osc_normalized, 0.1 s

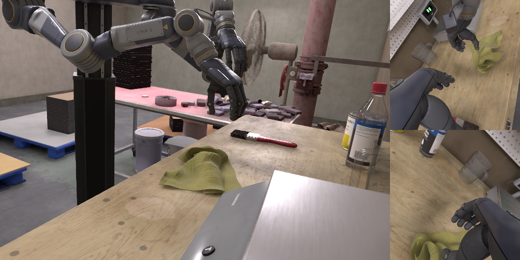R 522 302 1043, -1 0 -100, 71 70 -1, 50, tips 15 14 124, 21 79 125, 4 79 126, -12 80 122, -28 82 109. L 319 384 1124, 0 0 -100, -100 0 0, 96, tips 15 12 123, 21 -106 124, 4 -106 125, -13 -107 122, -28 -104 102. Camera 1237 -43 1226, -90 34 -29, 33 94 8

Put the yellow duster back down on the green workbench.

[-0.019, -0.015, 0.060, 0.000, 0.000, 0.000, -0.04, 0.000, 0.000, 0.000, 0.000, 0.000, 0.000, 0.000, 0.000, 0.000, 0.000, 0.000, 0.000, 0.000, 0.000, 0.000, 0.000, 0.000, 0.000, 0.000, 0.000, 0.000, -1.00, 0.000, 0.000, 0.000, 0.000, 0.000, 0.000, 0.000, 0.000, 0.000, 0.000, 0.000, 0.000, 0.000, 0.000, 0.000]
